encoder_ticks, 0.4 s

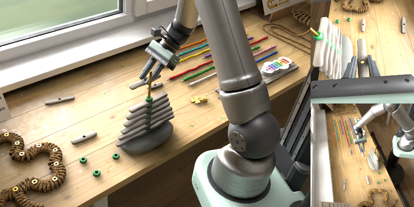R joints 70 36 -25 110 55 73 29, 184 -426 916, 62 27 -73, 40 -92 0, 24. Torso joints 503. Base. Camera 449 481 1617, -24 -72 -65, -96 26 7
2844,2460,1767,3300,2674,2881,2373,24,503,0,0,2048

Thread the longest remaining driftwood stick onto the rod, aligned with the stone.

2781,2291,1739,3368,2608,2914,2481,0,503,0,0,2048
